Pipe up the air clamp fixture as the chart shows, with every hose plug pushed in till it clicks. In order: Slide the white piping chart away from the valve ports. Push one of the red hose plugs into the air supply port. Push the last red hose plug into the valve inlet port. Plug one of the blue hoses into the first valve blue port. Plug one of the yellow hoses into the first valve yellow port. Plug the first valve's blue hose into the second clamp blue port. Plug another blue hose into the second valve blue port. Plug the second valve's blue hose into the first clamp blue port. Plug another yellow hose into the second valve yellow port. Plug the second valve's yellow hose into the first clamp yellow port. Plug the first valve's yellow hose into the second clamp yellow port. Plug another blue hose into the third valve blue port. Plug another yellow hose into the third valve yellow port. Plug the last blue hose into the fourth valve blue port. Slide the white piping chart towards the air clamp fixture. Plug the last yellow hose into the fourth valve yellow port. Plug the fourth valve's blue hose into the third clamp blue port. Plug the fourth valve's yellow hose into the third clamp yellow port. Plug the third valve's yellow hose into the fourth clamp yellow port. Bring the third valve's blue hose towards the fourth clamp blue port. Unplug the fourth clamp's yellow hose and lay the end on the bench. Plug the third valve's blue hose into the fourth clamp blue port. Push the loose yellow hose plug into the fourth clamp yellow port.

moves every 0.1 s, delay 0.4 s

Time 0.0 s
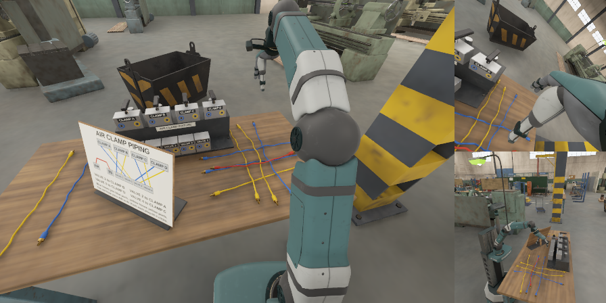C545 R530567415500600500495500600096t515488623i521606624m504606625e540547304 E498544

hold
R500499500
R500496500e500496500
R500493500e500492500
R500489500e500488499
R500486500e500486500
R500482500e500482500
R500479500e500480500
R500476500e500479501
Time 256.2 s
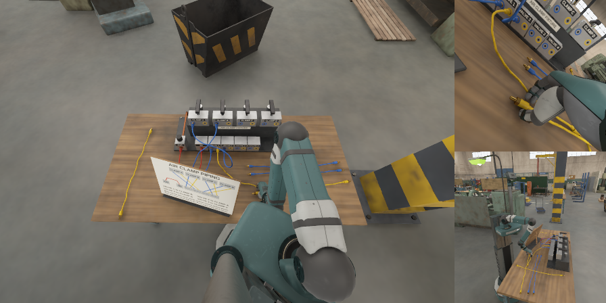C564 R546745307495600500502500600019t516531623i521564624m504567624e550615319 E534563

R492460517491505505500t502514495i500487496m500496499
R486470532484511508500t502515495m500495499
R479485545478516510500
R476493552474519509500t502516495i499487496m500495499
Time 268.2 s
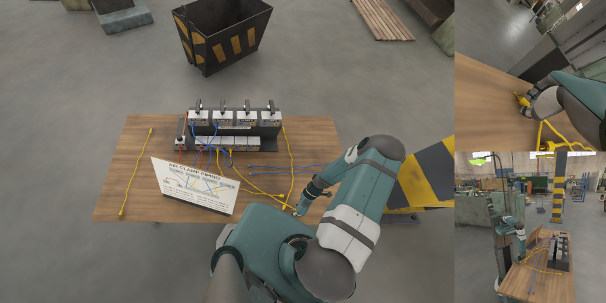C564 R594745284491600503450498413011t515533624i521561625m504556626e605605302 E534563

R501490501i499484494
R499476501502498500500
R497463502503496500500
R493453504507492500500
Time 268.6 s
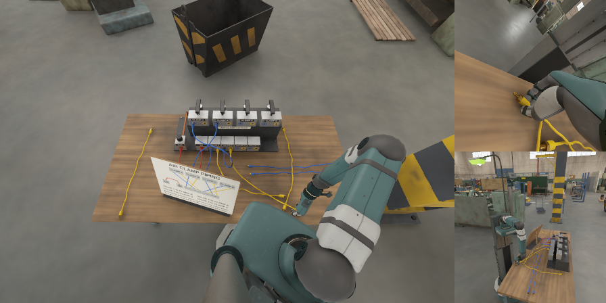C564 R595745284491600504450499413008t515534624i521559625m504556625e605604302 E534563

R490448507511486500500
R488445508514482500500
R487445509515480500500
R487447509514480500500
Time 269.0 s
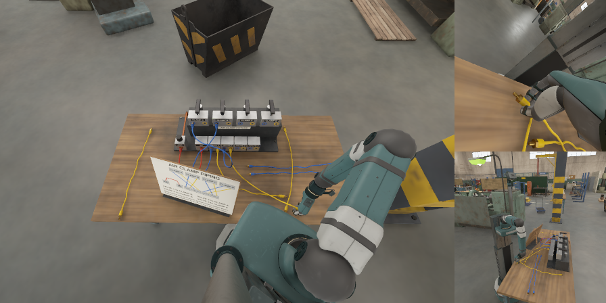C564 R594733285491599507454502411008t515534624i522559625m504556625e602589300 E534563

R488450509513480500500
R490455508512482499500
R492462507510485499500
R494471505507489499500
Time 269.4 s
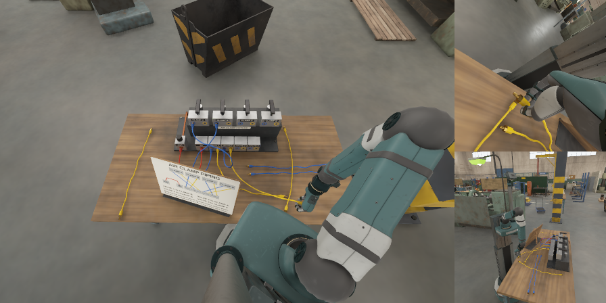C564 R588710289487596525478521405008t515534624i522559625m504556625e589563293 E534563

R496480504505492500500
R498488502503495500500
R500495501
hold
